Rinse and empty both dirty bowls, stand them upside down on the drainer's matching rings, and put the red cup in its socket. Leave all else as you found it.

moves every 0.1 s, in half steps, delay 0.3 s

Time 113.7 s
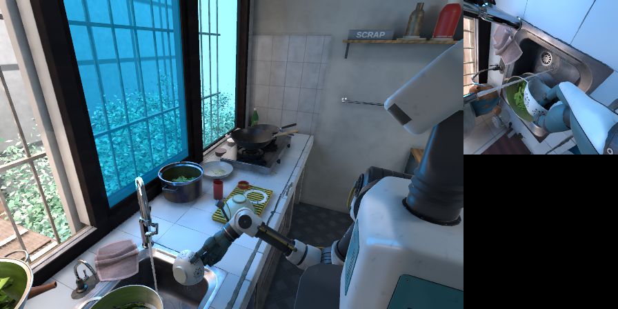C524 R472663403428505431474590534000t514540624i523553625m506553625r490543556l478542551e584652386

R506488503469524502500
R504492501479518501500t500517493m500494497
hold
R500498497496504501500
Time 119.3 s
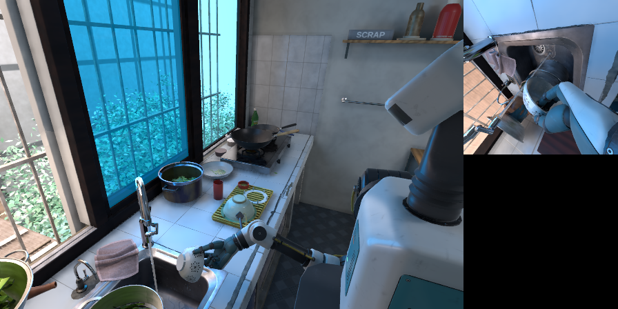C524 R474659406408478468477597500000t513539624i524552625m506554625r490543556l478542551e595653381

hold
hold
hold
hold
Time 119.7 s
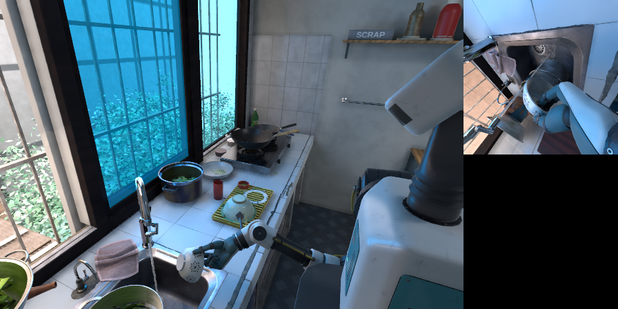C524 R474659406408478468477597500000t513539624i524552625m506554625r490543556l478542551e595653381

hold
hold
hold
hold
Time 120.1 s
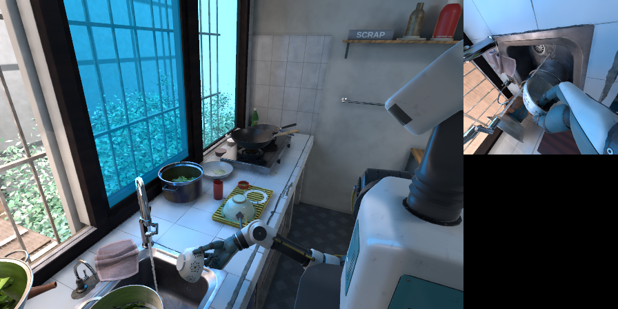C524 R474659406408478468477597500000t513539624i524552625m506554625r490543556l478542551e595653381

hold
hold
hold
hold
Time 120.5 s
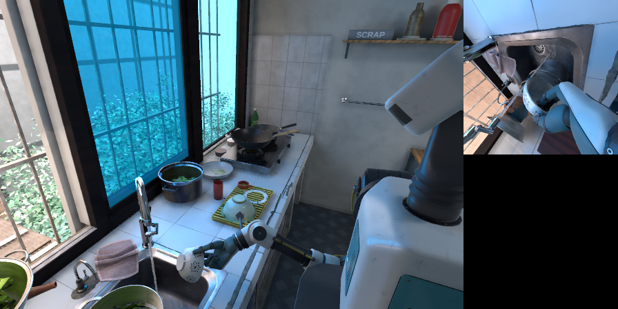C524 R474659406408478468477597500000t513539624i524552625m506554625r490543556l478542551e595653381

hold
hold
hold
B500499500
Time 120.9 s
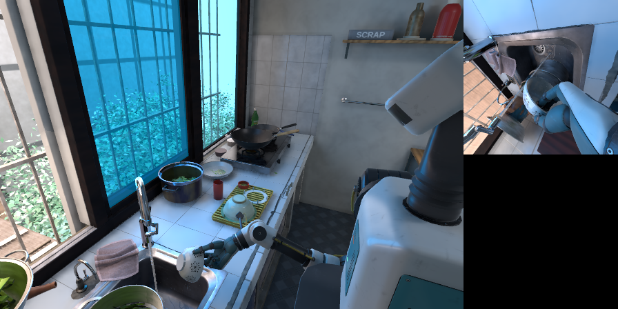C524 R474659406408478468477597500000t513539624i524552625m506554625r490543556l478542551e595653381

B500494500
B500487500
B499479500
B499472500
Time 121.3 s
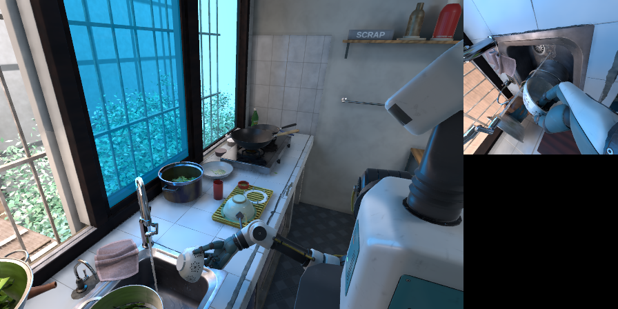C524 R474659406408478468477597500000t513539624i524552625m506554625r490543556l478542551e595653382

B499466501
B499460501
Rt503518493i499494498 B499456501
B499452500
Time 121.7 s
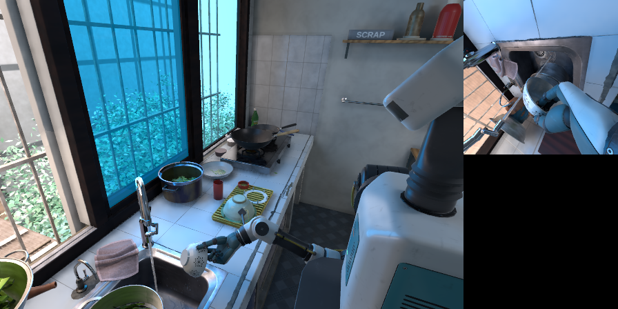C524 R477659413408478468477597500000t513539624i524552625m506554625r490543556l478542551e599653389

B499450500
B499449500
B499449501
R497496494 B499449501
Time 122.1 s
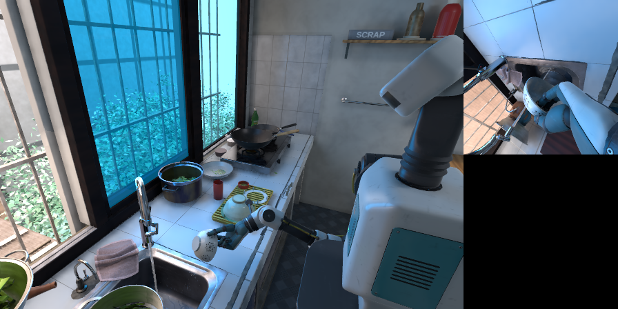C524 R485659430408478468477597500000t514540624i524553625m506554625r490543556l478542551e606653406

B499452501
B499456500
B499461500
B499466501
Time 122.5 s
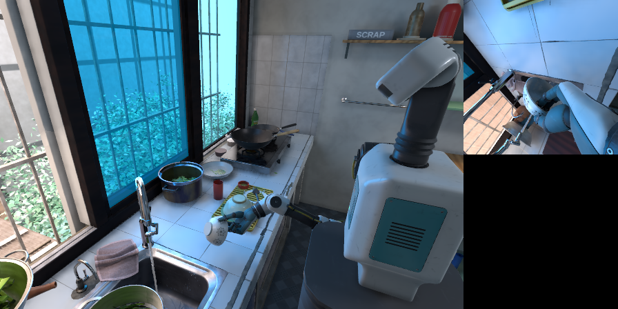C524 R494659450408478467477597500000t514539624i524553625m506554626r490543556l478542551e615653425

B499471501
B499479500
B500487500
hold
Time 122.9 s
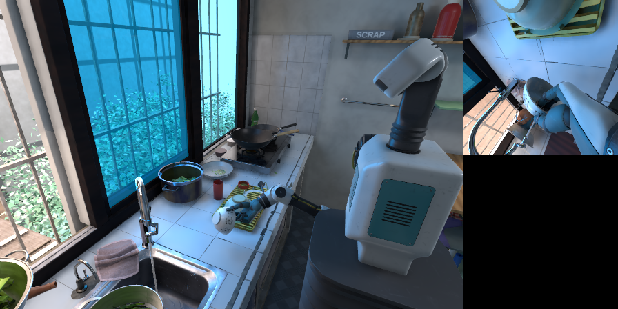C524 R501659467408478467477597500000t514539624i524553625m506554626r490543556l478542551e623653443

hold
hold
hold
hold
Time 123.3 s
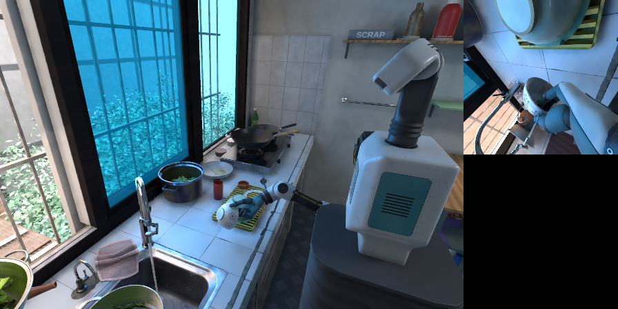C524 R504659472408478467477597500000t514539624i524553625m506554626r490543556l478542551e624653446

hold
hold
hold
hold
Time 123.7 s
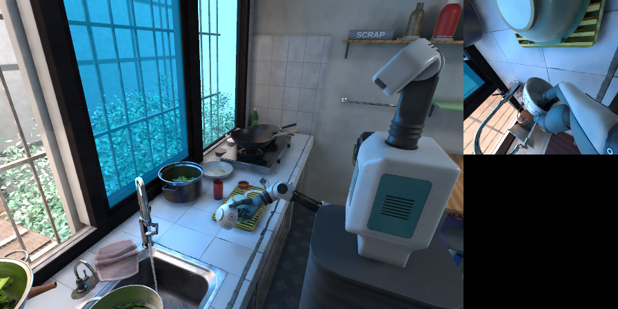C524 R503659471408478467477597500000t514539624i524553625m506554626r490543556l478542551e624653447

hold
hold
hold
hold
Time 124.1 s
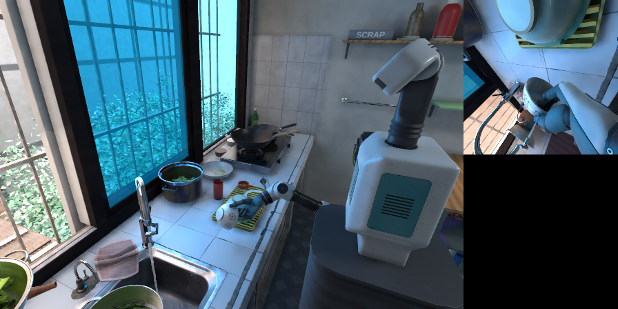C524 R503659471408478467477597500000t514539624i524553625m506554626r490543556l478542551e624653447

hold
hold
hold
hold
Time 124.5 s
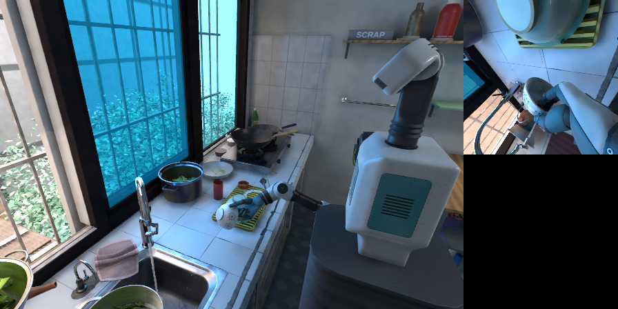C524 R503659471408478467477597500000t514539624i524553625m506554626r490543556l478542551e624653447

hold
hold
hold
R505488511499502501500
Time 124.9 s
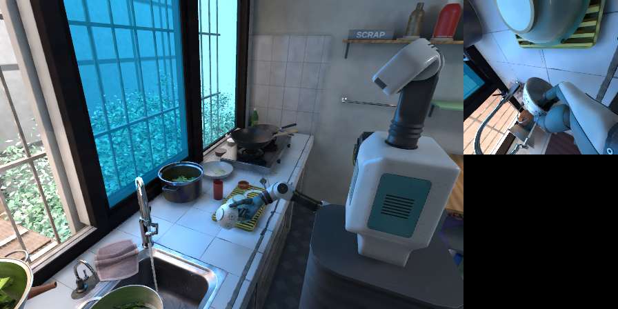C524 R503659471408478467477597500000t514539624i524553625m506554626r490543556l478542551e624653447

R514478529497502503500
R523466547497504506500
R530458563496506507500
R535456577494508508500
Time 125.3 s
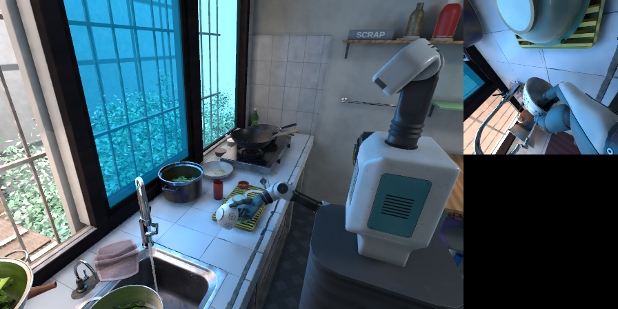C524 R503659472408478468477597499000t514539624i524553625m506554625r490543556l478542551e625653448

R539458587494508508500
R543466594494510511500
R543474594494510511500
R537484581494508508500
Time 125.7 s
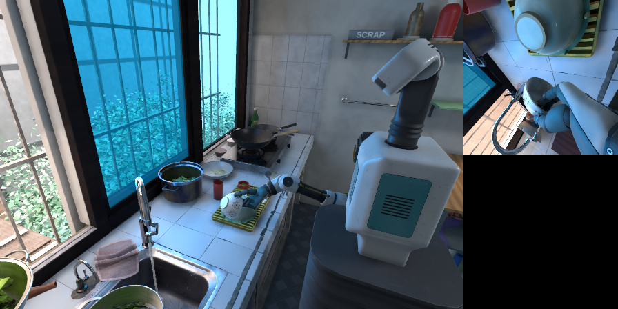C524 R509651484408473472473596497000t514539624i524553625m506554626r490543556l478542551e635646465

R530490566496506507500
R526496556496506507500
R524498554496506507500
R522498551497506506500
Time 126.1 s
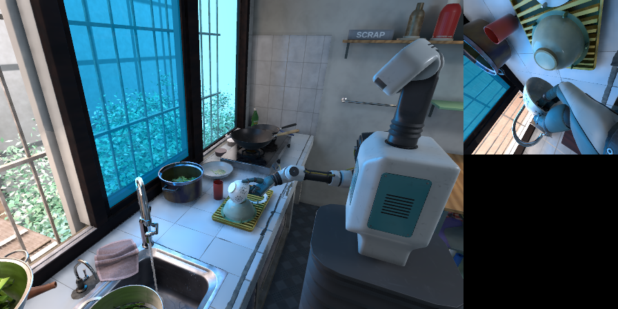C524 R518646505408466479466594495000t514539624i524552625m506554626r490543556l478542551e647624490

R519498548497506506500
R519498546496504504500
R524502557494504506500
R534510576494506508500
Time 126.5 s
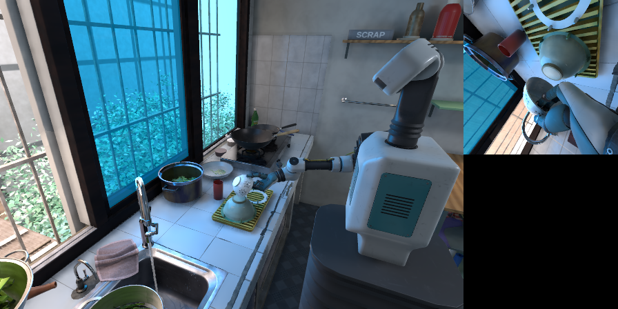C524 R523646515409462484462592494000t514539624i524552625m506554626r490543556l478542551e649614497

R539524590494508511500
R541536591493510513500
R537548581493508510500
R530556566494506508500
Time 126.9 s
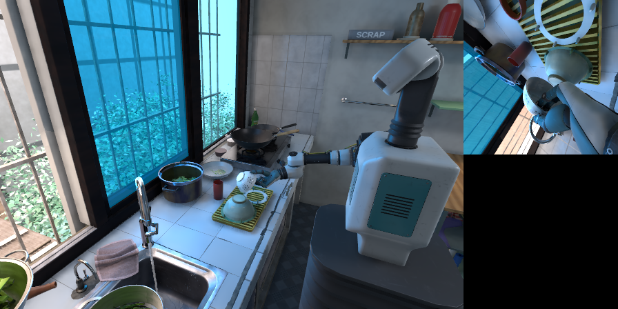C524 R529648528410458488459591493000t514539624i524552625m506554626r490543556l478542551e647609501

R519558543497504506500
R509552521497504503500
R504536507
hold
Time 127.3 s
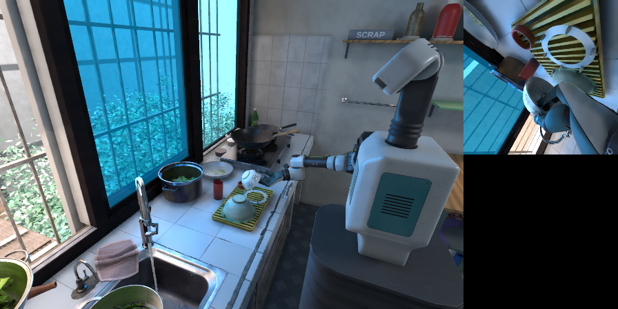C524 R536657545413452495452587491000t514539624i524552625m506554626r490543556l478542551e640618498

hold
R500496497
hold
hold
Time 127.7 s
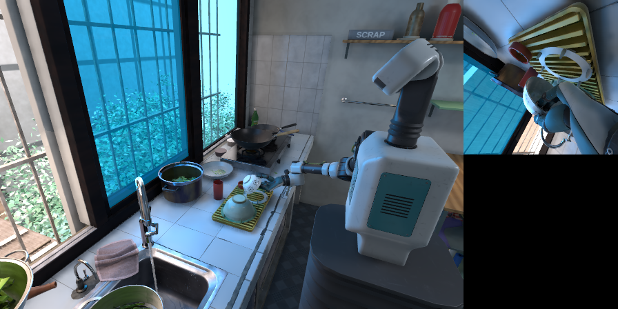C524 R538665549413451497451587491000t514539624i524552625m506554626r490543556l478542551e634624496

hold
hold
hold
hold
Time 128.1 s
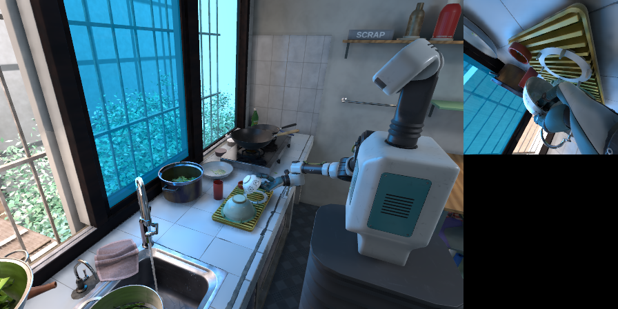C524 R538665549413451497451587491000t514539624i524552625m506554626r490543556l478542551e634624496

hold
hold
R500502497503500500500
R500510497
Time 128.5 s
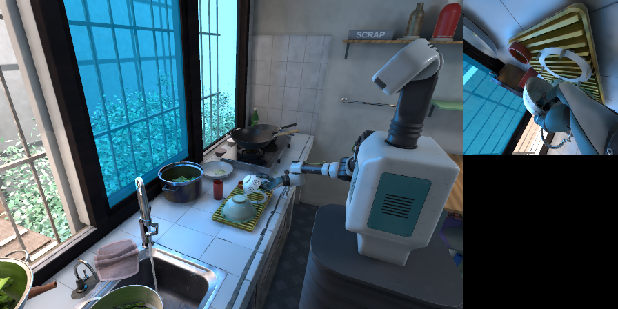C524 R538665549413451497451587491000t514539624i524552625m506554626r490543556l478542551e634624496

R500518497503498497500
R500522497503498497500
R499522499503498497500
R500522497
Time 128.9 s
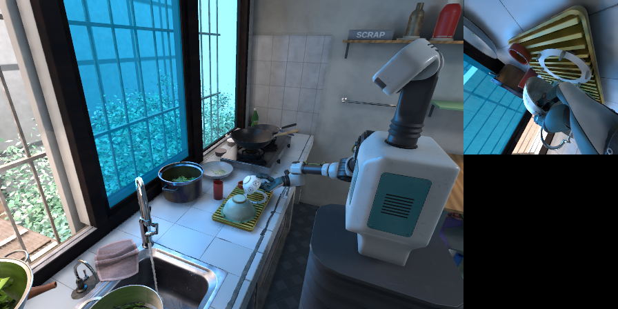C524 R538667549413451496451587492000t514539624i524552625m506554626r490543556l478542551e632625495

R501512499502498493500
R504504499502500487500
R507496499502500482500
R510496499502498479500
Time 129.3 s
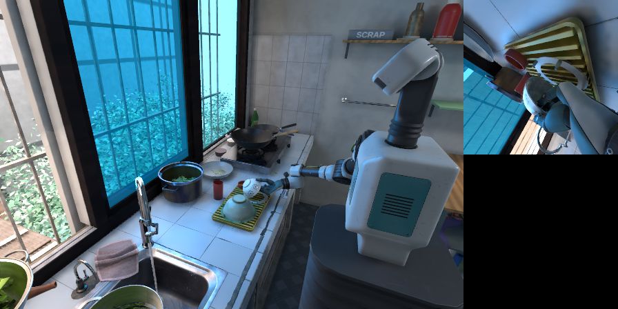C524 R538672549412453495453588492000t514539624i524552625m506554626r490543556l478542551e628626495

R510496499502498479500
R508498500502498476500t501514495i498495498m500496498
R510498499503498475500t500505498i499498499m500498499
R508498500505498473500t500499500i500501500m500501500
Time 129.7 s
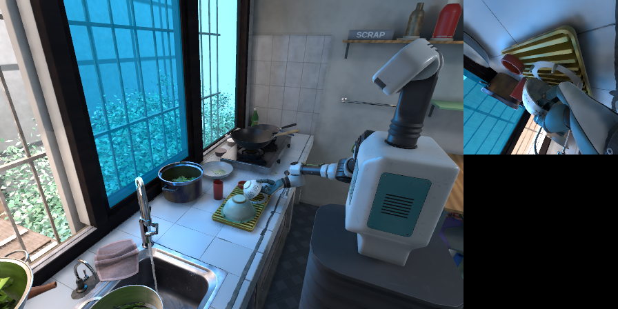C524 R539674549407463493463593493000t514540624i524552625m506554626r490543556l478542551e633625495

R508500500505496476500t500496500i501503500m500503500
R507502499507496479500t500499500i500501500m500500499
R507502499507496482500t500498500i500502500m500502500
R504502499507496482500t500494500i500506500m500506500r500500501l500500501
